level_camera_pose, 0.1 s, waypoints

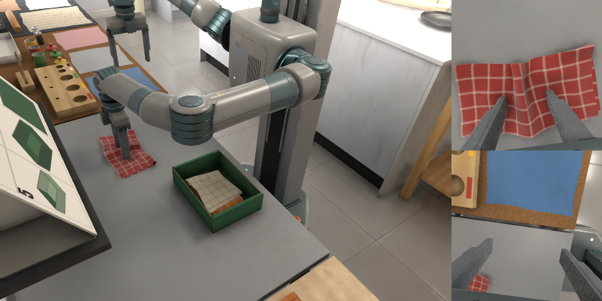R -326 586 1220, 1 100 0, 83 -1 55, 110. L -313 752 901, 1 100 0, 53 0 -85, 64. Base. Camera 1549, 3 64 77, 100 -4 0
R418647555501600500583499555110 L422688475501600500553500415064 B500500500

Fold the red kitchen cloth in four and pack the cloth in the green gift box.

R418647555500600499583500555110 L422688475500600500553500415048
